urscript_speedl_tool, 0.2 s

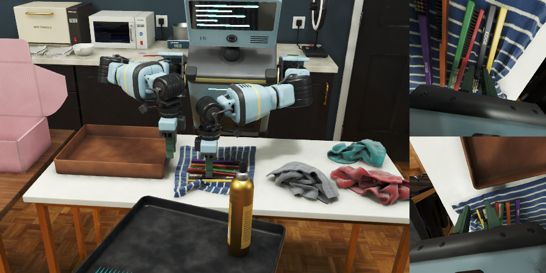R -100 573 1104, 1 100 -1, 9 1 100, 31. L 19 646 1108, 1 100 -1, -8 -1 -100, 16. Base. Camera 1477, 0 43 90, 100 -1 0

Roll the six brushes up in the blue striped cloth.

speedl(in_tool([0.000, 0.000, 0.000, 0.00, 0.00, 0.00]), a=5) # right
rq_move(183) # right
speedl(in_tool([0.003, -0.004, -0.014, 0.05, -0.01, 0.04]), a=5) # left
rq_move(208) # left
set_base([0.000, 0.000, 0.00])
